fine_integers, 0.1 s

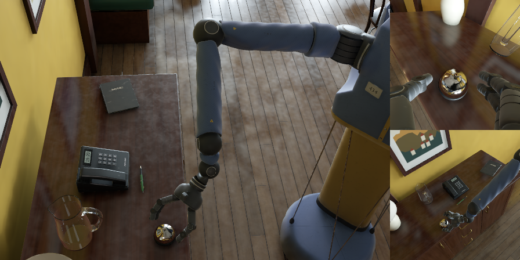R 1000 -366 57, 77 -7 -63, 0 -99 11, 103, tips 0 -63 177, 15 63 178, -15 63 178. Camera 1589 234 1515, -52 -43 -74, -65 76 2
99976,-36605,5704,27476,728,13010,10275,0,-6256,17683,1517,6269,17835,-1517,6269,17835

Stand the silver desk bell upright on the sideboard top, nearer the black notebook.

101371,-36611,3100,27474,565,13081,9857,0,-6205,17686,1517,5951,17836,-1517,5950,17836
